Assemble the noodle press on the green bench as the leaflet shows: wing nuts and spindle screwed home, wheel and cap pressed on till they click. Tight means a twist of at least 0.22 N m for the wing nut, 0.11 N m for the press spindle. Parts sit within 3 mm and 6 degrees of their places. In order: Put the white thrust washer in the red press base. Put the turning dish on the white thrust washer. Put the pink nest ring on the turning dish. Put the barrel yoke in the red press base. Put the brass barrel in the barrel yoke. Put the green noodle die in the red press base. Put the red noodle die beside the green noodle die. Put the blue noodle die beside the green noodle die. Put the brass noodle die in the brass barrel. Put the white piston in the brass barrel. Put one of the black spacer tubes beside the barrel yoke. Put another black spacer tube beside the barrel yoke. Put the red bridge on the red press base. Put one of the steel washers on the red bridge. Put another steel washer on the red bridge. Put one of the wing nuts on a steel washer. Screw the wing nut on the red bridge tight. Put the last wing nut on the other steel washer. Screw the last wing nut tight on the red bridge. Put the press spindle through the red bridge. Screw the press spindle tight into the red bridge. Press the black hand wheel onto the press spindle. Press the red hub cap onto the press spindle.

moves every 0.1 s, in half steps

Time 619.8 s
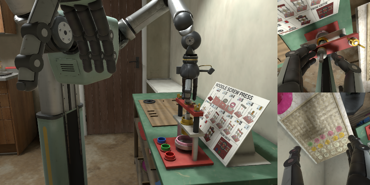C512 R476504323499600501534500594126t500425645i523574647m500574647r477574647e413423365 L551549462500600500468500405042t500530645i523471647m500471646r477471646e541438526

L499440506
L500430513
L509444536500498500500
L523474570
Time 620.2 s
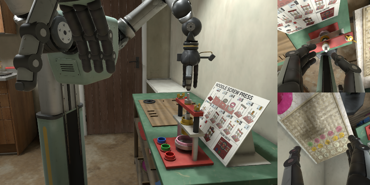C512 R475504323499600501534499594126t500425645i523574647m500574647r477574647e413423365 L553537467501600500469500405042t500530645i523471647m500471646r477471646e536432533

L532504596498494501500e514528589
L537524610498488501500e527558605
L538536617501482502500e525572609
L537538615500476500500
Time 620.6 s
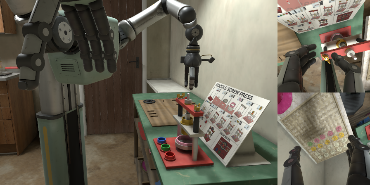C512 R476504323499600501534500594126t500425645i523574647m500574647r477574647e413423365 L562542491500600499479499402042t500530645i523471647m500471646r477471646e540442555

L535538614502470499500
L534536612502466499500
L536536611500462500500
L538538614500458500500
